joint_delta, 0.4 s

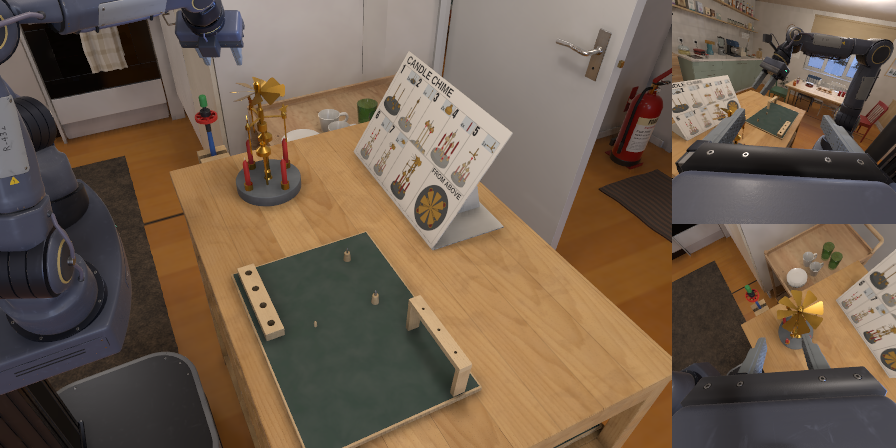R joints -70 32 -51 82 -148 -60 -51, 464 55 388, 26 52 -81, 90 -45 0, 50. L joints -39 -32 -65 102 38 92 92, 282 293 459, 35 -93 -9, -92 -36 12, 110. Torso joints 576. Base. Camera 245 -930 827, 31 68 -66, 90 -43 -1

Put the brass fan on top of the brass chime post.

R483496480500501487501500 L499501499500500499500500 B500500500
